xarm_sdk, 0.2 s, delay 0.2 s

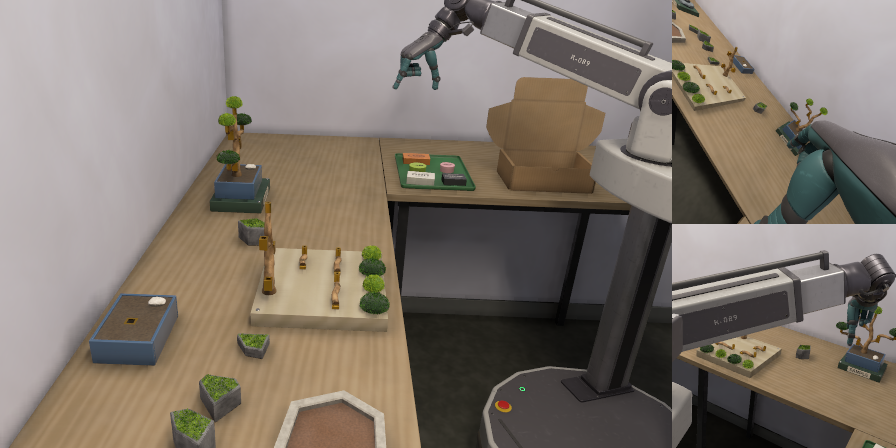R 430 -461 311, 0 0 -100, 100 0 0, 65, tips 15 -10 122, 16 103 119, 6 37 87, -9 31 78, -18 32 71. Base. Camera 1085 957 622, -27 -86 -42, -96 29 3
arm.set_servo_cartesian([429.5, -460.7, 311.4, 179.7, -0.1, 90.0])
arm.set_gripper_position(593)
arm.move_thumb(14.9, -10.0, 122.0)
arm.move_index(15.7, 103.2, 118.6)
arm.move_middle(6.5, 36.6, 87.0)
arm.move_ring(-8.6, 31.3, 78.4)
arm.move_little(-18.4, 32.3, 70.8)
base.move(0.0, 0.0, 0.0)

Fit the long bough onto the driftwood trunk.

arm.set_servo_cartesian([432.8, -459.9, 310.6, 179.9, 0.0, 90.0])
arm.move_thumb(14.8, -9.7, 122.0)
arm.move_index(15.9, 103.4, 119.0)
arm.move_middle(6.5, 36.5, 86.8)
arm.move_ring(-8.8, 30.8, 77.7)
arm.move_little(-17.9, 32.6, 70.4)
base.move(92.9, -1.4, -5.2)
